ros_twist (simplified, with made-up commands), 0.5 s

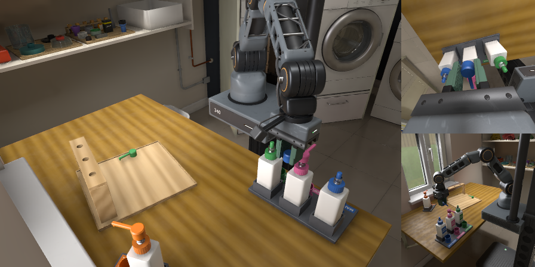R 370 409 233, 0 0 -100, 0 -100 0, 25. Base. Camera 849 693 647, -51 -66 -55, -77 64 -5

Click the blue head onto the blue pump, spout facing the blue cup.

twist: {linear: {x: -0.120, y: 0.159, z: 0.020}, angular: {x: 0.00, y: 0.00, z: 0.11}}
gripper: {position: 0.016}
cmd_vel: {linear: {x: 0.000, y: 0.000}, angular: {z: 0.000}}
